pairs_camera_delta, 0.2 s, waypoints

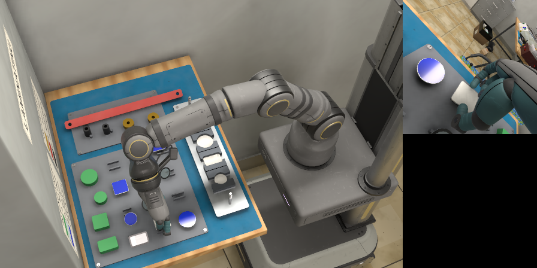R -92 204 1219, -2 55 84, 33 79 -51, 19, tips 14 17 91, 14 60 92, 5 36 55. Base. Camera 1980, 0 -55 -83

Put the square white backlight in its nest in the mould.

position x=+6 y=-27 z=-1 rotation rx=+0.0 ry=+3.9 rz=+5.8 grip=-15 thumb thumb_x=+0 thumb_y=+3 thumb_z=-1 index index_x=+1 index_y=-5 index_z=-2 middle middle_x=+0 middle_y=+0 middle_z=+0 | base forward=+0 left=+0 turn_left=+0.0
